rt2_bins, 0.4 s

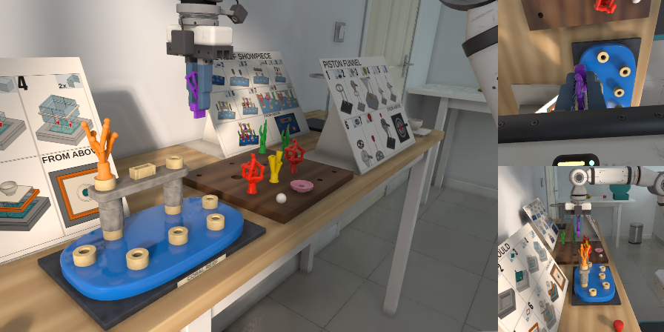R 625 69 1053, 1 0 -100, -100 -1 -1, 13. Base. Camera 164 491 1161, 60 -73 -34, -77 -64 4

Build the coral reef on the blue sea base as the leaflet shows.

0 116 204 125 127 128 126 255 128 128 128
